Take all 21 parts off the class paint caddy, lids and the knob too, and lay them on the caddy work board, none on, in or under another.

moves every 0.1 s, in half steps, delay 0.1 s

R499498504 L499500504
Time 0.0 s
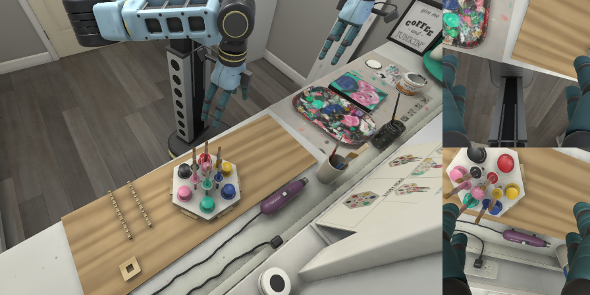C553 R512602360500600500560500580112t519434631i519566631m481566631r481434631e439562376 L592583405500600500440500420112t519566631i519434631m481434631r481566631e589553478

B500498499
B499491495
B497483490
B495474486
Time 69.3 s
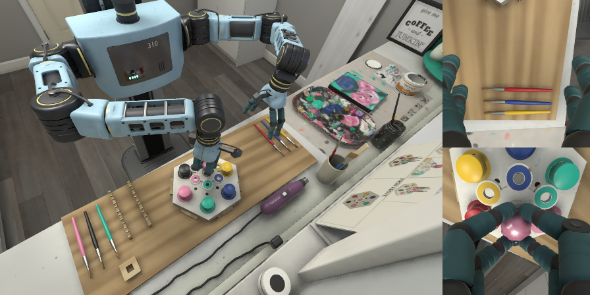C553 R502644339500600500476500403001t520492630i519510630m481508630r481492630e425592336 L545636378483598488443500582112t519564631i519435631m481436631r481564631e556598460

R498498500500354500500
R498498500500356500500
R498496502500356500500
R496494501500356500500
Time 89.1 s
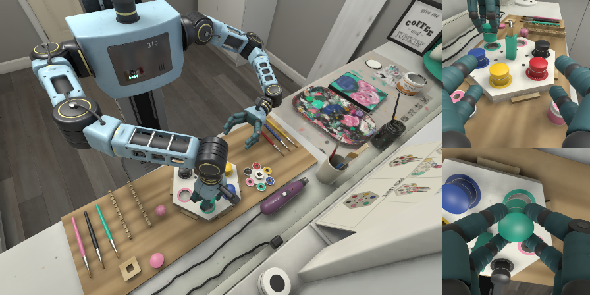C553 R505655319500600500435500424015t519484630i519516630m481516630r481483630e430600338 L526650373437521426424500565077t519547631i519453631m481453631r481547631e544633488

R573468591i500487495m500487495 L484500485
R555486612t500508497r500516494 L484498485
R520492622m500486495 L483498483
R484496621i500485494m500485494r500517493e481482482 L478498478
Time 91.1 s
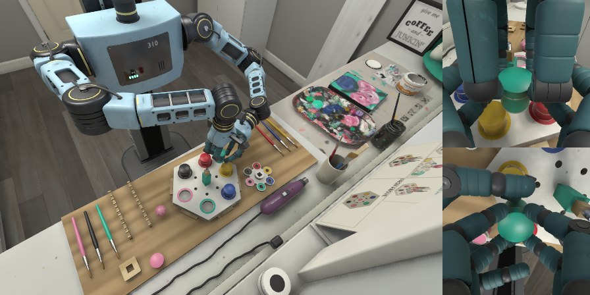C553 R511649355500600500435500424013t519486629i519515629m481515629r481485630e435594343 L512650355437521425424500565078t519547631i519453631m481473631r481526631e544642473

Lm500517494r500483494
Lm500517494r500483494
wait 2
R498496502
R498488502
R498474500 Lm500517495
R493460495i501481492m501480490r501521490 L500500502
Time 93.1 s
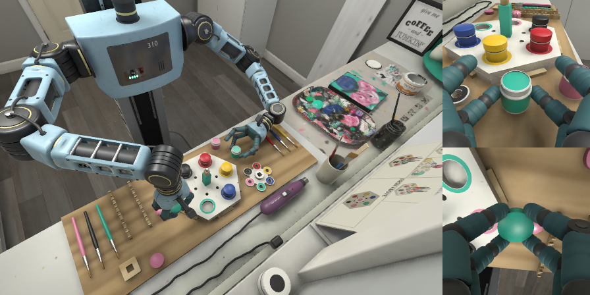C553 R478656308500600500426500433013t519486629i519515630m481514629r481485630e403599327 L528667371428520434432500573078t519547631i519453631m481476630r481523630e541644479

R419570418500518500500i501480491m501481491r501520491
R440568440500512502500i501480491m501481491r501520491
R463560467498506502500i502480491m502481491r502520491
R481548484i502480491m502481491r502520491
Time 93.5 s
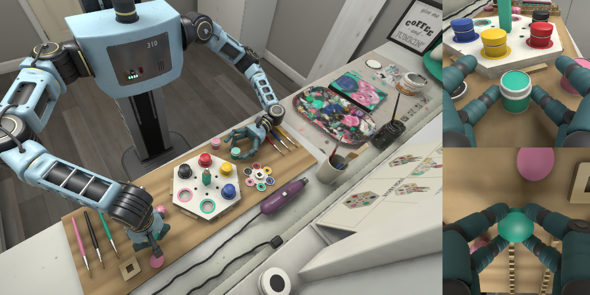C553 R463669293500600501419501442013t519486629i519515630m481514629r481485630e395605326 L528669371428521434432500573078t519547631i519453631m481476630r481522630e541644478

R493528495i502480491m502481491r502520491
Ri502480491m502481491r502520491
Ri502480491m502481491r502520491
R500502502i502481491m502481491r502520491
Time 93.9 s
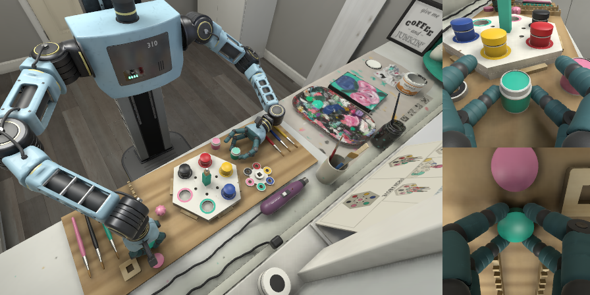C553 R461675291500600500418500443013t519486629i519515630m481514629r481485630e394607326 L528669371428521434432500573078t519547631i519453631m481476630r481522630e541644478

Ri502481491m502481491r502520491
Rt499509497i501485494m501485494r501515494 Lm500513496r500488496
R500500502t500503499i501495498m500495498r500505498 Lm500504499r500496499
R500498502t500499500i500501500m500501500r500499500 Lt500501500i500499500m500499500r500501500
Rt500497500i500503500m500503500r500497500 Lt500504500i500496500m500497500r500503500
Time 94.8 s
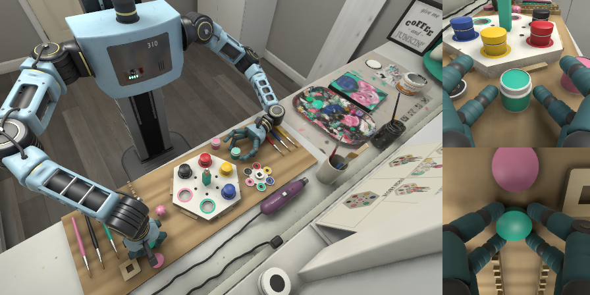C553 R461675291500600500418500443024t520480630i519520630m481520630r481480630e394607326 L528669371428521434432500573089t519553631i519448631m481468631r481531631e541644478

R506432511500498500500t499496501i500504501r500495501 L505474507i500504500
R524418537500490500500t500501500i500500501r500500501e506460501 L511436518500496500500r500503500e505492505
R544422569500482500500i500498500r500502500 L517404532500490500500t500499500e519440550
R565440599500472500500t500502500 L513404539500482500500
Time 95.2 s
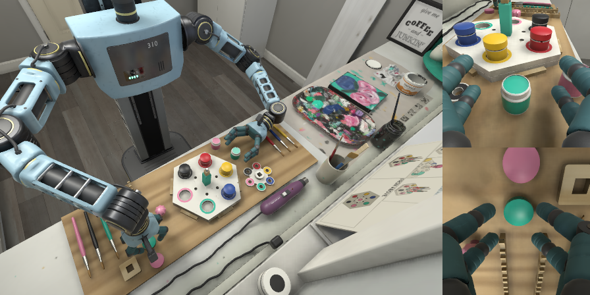C553 R463666293500600500419500441039t518472631i519528632m481525631r481472631e393603326 L529665372429521433432500573085t519551631i519449631m481451631r481549631e541643480

R575458622502468500500 L505426538500480500500
R573474633502470500500 L499460526498486502500e500460545
R561484641502476500500 L498482512498492502500e496488520
R544494648 Le495504505
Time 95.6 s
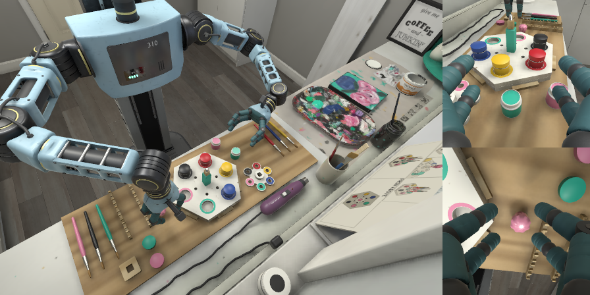C553 R475657312500600499431499428036t518474631i519526631m481525631r481474631e400599326 L531651378436522426424500565084t519550631i519450631m481450631r481550631e544630491

R529504652502492498500
R515516639
R509528616
R505538572
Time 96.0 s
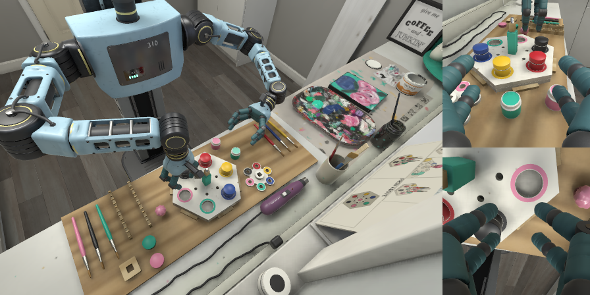C553 R482658338500600499436499423036t518474631i519526631m481525631r481474631e406598328 L531650378437520425424500564084t519550631i519450631m481450631r481550631e543630492

R502542535
R498530512
hold
hold
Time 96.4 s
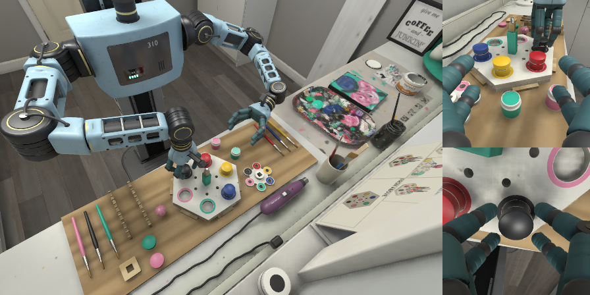C553 R483664347500600500436500423036t518474631i519526631m481525631r481474631e409600328 L531651378437520425424500564084t519550631i519450631m481450631r481550631e543630492

hold
hold
Rt500510500i500495500m500490500r500511500 L496498499t500497500i500504500m500505500r500496500
R498500500500502500500 L493498495t500489501i500516501m500517501r500484501
Rt500505500i500495500m500495500r500505500 L488498490t500495501i500507501m500507501r500493501
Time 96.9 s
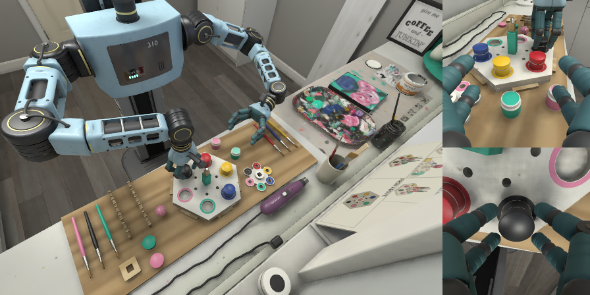C553 R483665348500600500436500423033t518476631i519525631m481524631r481476631e409601328 L531650378437520425424500564083t519550631i519450631m481451631r481549631e543630492

Rt500501500i500495500r500504500 L484498485t500501500i500499500m500498500r500502500
Ri500495500m500501500r500501500 L481498482i500494499m500493499r500506499
R496494499t500503499i500497499m500496499r500504499 L481498482
R496472499t500508497i500491496m500488496r500510496 L481498482
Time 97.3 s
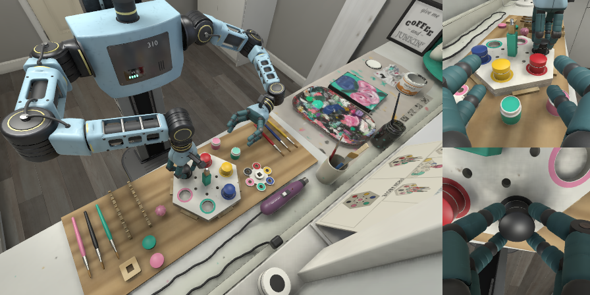C553 R483665347500600500435500424022t518482631i519520631m481519631r481482631e409601328 L529650376437520425424500564075t519546631i519455632m481456632r481545632e543632490

R500446502t500512496i500485494m500482494r500517494 L481498482
R515428509t500511496i500485494m500483493r500516493 L479498482
R535422519 L479498482
R572440529i500485494m500483493r500514494 L481498480
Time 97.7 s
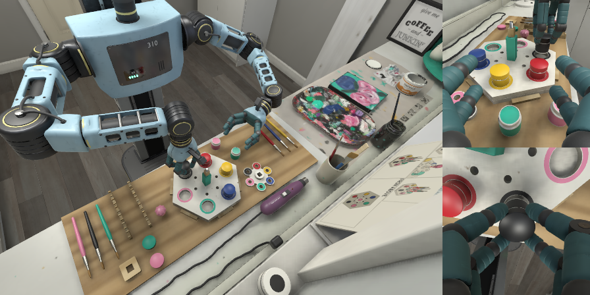C553 R483657348500600500435500424016t519485630i519517630m481516630r481486630e409598328 L526650372437520425424500565078t519547631i519453631m481453631r481547631e543634488

R605462540i500486495m500484494 L483498481
R622484535i500485494m500483493r500514494 L478500476
R619496526t499511495i500483493m500482492r500517492 L471498468
R585500514 L456500453
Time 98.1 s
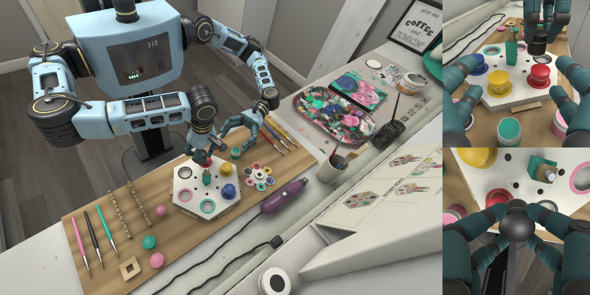C553 R500649353499600501435500424015t519485630i519517630m481516630r481486630e425595336 L523650368437520425424500565078t519547631i519453631m481453631r481547631e544636485

R548502507 L446498441
R518500501t499511496i500482493m500480492r500518492 L445498443
Rt499512496i500481492m500479491r500519491 L456496453
Rt499512495i500480491 L473498473
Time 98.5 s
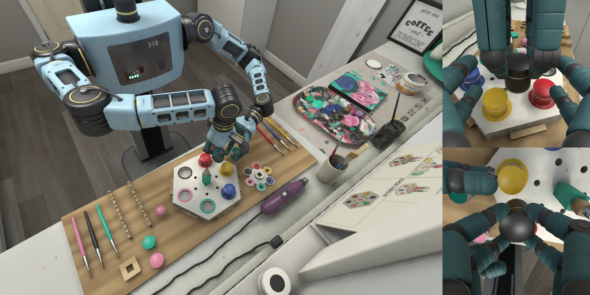C553 R511649355499600501435500424014t519486629i519516630m481516630r481486630e436595343 L515650359437520425424500565078t519547631i519453631m481453631r481547631e544641476

Ri500481492
Rt499511495i500482492m500481491r500518491
hold
Rt499510496i500483493m500482492r500517492
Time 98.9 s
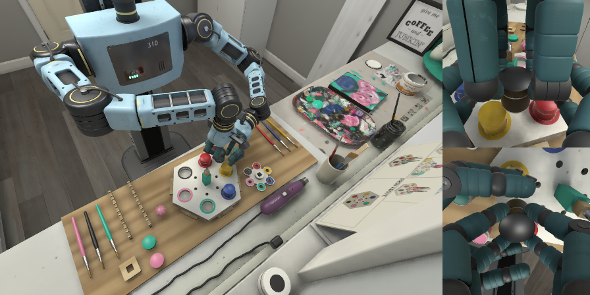C553 R512649355500600500435500424014t519486629i519516630m481516630r481486630e436595343 L512650356437520425424500564078t519547631i519453631m481453631r481547631e543642473

Rt499511496i500482492m500481491r500518492 Lm500508500r500492500
Lm500517500r500482500
Lm500516500
Lm500518498r500482498
Lm500518497r500482497
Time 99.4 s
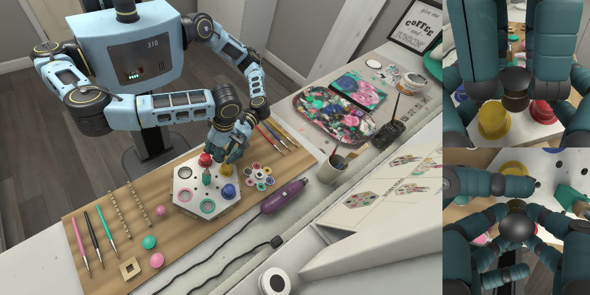C553 R512649355500600500435500424014t519486630i519516630m481516630r481486630e436595343 L512650356437520425424500564078t519547631i519453631m481466631r481534631e543642473

Lm500518496r500482496
Lm500517495r500483495
Lm500517494r500483494
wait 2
R498496500
R498490500
R498476502
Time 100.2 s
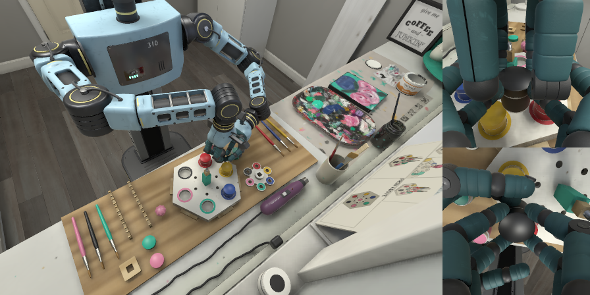C553 R512649355500600500435500424014t519486630i519516630m481515630r481486630e436595343 L512650356437520425423500564078t519547631i519453631m481476630r481523630e543642473

R494464497 L498500502
R482458476i500483493m500482492r500517492 L503502507
R465466447 L509500516500502500500
R445482413 L525504541
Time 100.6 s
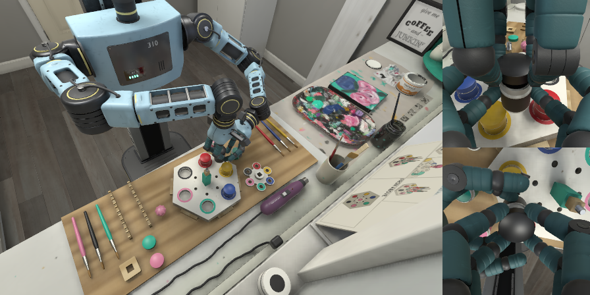C553 R511644354500600500435500424014t519485630i519516630m481515630r481486630e435593343 L512650356437520425424500564078t519547631i519453631m481476630r481523630e543642474

R431498388 L534506567500504498500e502472557
R425512376500502502500 L532510591500508498500e501460573
R428522373500506502500 L521512606500512500500
R436540374498510502500 L510518610500516500500
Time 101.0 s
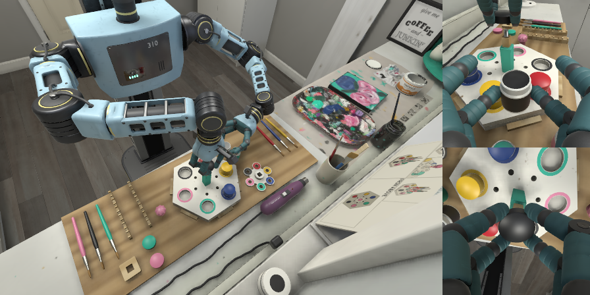C553 R501643336500600500435501424014t519486630i519516630m481515630r481486630e424593335 L518652366436521426425500566078t519547631i519453631m481476630r481523630e544638483

R446556374498516500500 L505522607500516500500e482466566
R452570375498520500500 L501534586500514500500e479486549
R456578376498524500500 L499548561500510500500
R459580379498524500500 L498560534
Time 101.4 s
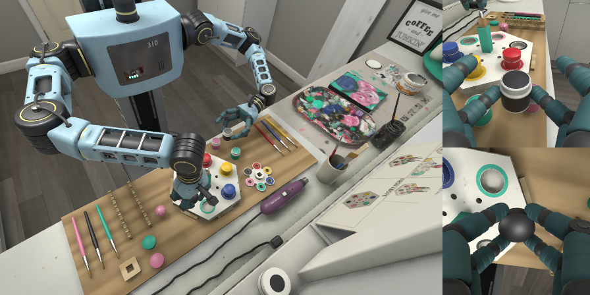C553 R491652314500600501429500430014t519486630i519516630m481515630r481486630e416598331 L520656384430521432430500572078t519547631i519453631m481476630r481523630e541631495

R461580383498524500500 L497564516
R466576406498520500500 L497554506
R473570434496514499500 L497540504502502500500
R484558465 L498522502
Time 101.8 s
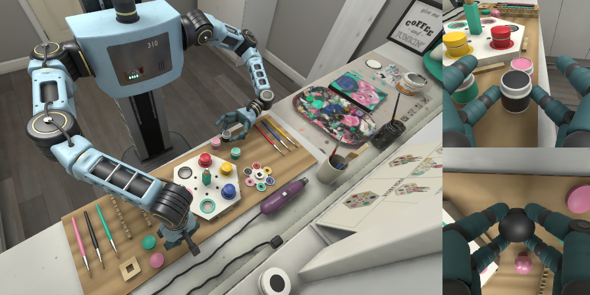C553 R484666293500600501420501441014t519486630i519516630m481515630r481486630e418605331 L520666388428521433432500573078t519547631i519453631m481476630r481523630e538636496

R491546484 L498510502
R496528497
hold
hold
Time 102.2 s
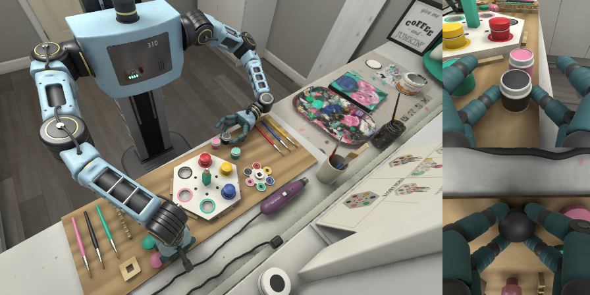C553 R482675288500600500418500443014t519486630i519516630m481515630r481486630e420610332 L520669388428521434432500574078t519547631i519453631m481476630r481522630e537637495

R498500500500500500500t499511496i500484493 Lm500513496r500488496
Rt499506498i500490496m500489496r500510496 Lm500504499r500496499
Rt499496500i500501499m500501499r500498499 L498500502t500501500i500499500m500499500r500501500
R500498502t499490501i500509501m500509501r500489501 Lt500504500i500496500m500497500r500503500
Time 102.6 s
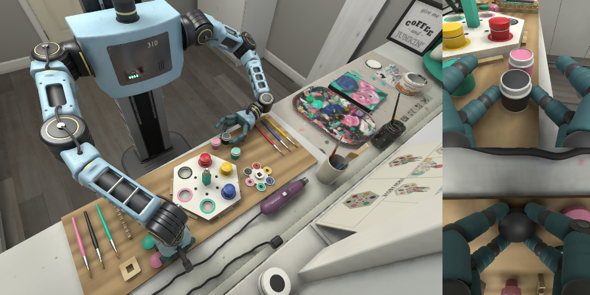C553 R482675288500600500418500443015t519485630i519516630m481515630r481486630e420610333 L520669388428521434432500574078t519547631i519453631m481476630r481523630e537637495

Rt499489501i500510501m500510501r500488501 Lt500506500i500494500m500496500r500505500
R499494504t500490501i500510501m500510501r500489501 L498496502t500507500i500493500m500477501r500524501
R499472504t500493501i500504501m500508501r500491501 L498492502t500502500i500498500m500477501r500525501
R501444506500498500500m500503500r500497500 L502484502t500497500i500502500
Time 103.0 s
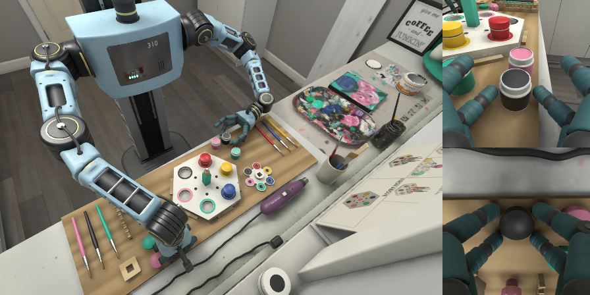C553 R482675288500600500418500443035t518474631i519525631m481524631r481475631e420610333 L520669389428521434432500574089t519553631i519448631m481468631r481531631e537637496

R516422525500492500500t500501500m500499500r500501500 L511452504r500509500
R535418551500486500500 L524420502498496500500e508472512
R560434582500476500500 L538414483498490500500e513480498
R578454606500470500500t500501500 L544428459500486500500e513498482
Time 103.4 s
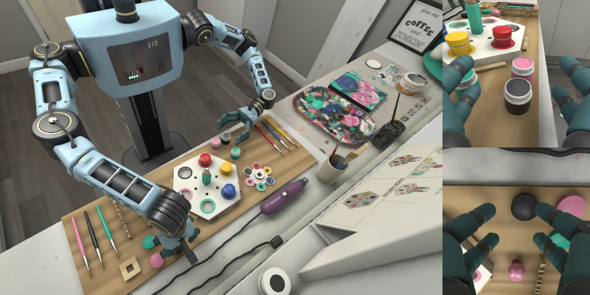C553 R485664292500600499420500440038t518472631i519527631m481527631r481473631e419604332 L522662389428521433432500573085t519551631i519450631m481451631r481549631e539634497

R591472614502468500500t500501500r500501500 L544446447500484500500e518506469
R597482615502474500500 L538462450500484500500e514508470
R601492612502482500500 L525478466e510506479
R602500606 L511488482498492500500
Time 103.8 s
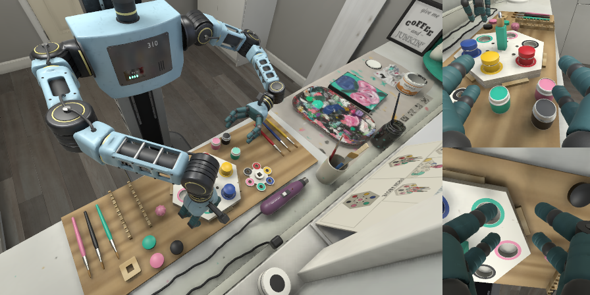C553 R500657311499600500432499427037t518474631i519527631m481526631r481474631e428601337 L530652381434522428426500567084t519550631i519450631m481450631r481550631e541633493

R593516592500496498500
R574528573
R543538544 L498498500500500500500
R519540520
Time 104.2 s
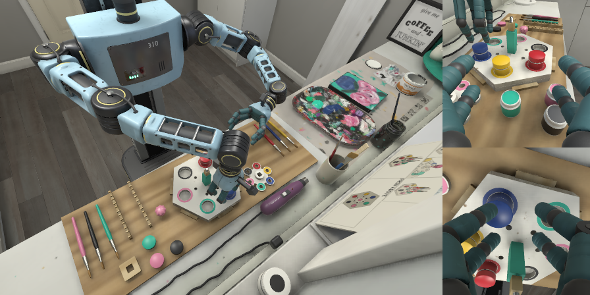C553 R518659327499600500435500424037t518474631i519527631m481526631r481474631e446603353 L532650378437521426424500565084t519550631i519450631m481450631r481550631e542634492

R503528505
R498514502
hold
hold
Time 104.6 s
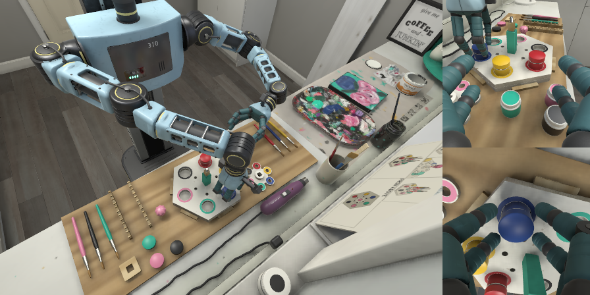C553 R521665330500600500435500424037t518474631i519527631m481526631r481474631e450606360 L532650378436521426424500565084t519550631i519450631m481450631r481550631e542634492

hold
hold
R494498501t500506500i500493500m500494500r500506500 L494500499t500497500i500503500m500503500r500497500
Rt500502499i500496499m500497499r500503499 L491498496t500494501i500511501m500511501r500490501
R492498501t500507498i500488497m500489497r500511497 L488498490t500497500i500503500m500502500r500498500
